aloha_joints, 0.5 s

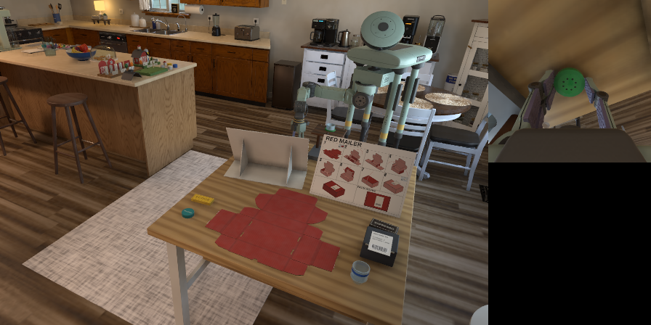R joints 74 91 -91 111 -89 89 -135, 667 -149 25, 0 1 -100, -14 -99 -1, 52. Torso joints 613. Base. Camera 2201 1062 927, -59 -65 -48, -75 66 2
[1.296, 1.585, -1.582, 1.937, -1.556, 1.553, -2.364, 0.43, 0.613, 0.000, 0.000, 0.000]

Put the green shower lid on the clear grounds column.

[1.297, 1.606, -1.555, 1.936, -1.527, 1.571, -2.364, 0.37, 0.613, 0.000, 0.000, 0.000]
